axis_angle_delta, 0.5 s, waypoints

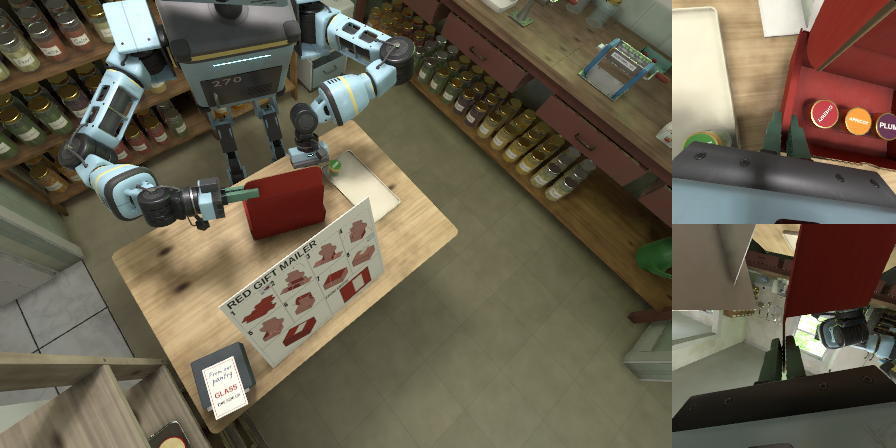R 584 -93 254, 9 99 -9, -87 3 -49, 7. L 503 100 62, 50 -2 -87, -5 -100 -1, 9. Base. Camera 988 -118 950, -34 24 -91, 38 92 10

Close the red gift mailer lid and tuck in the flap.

right position: -1.0 0.0 -1.2; rotation: -0.03 -1.00 -0.01 21.7; gripper: 0.8
left position: 0.0 0.0 0.0; rotation: 0.48 -0.05 -0.88 0.1; gripper: 0.0
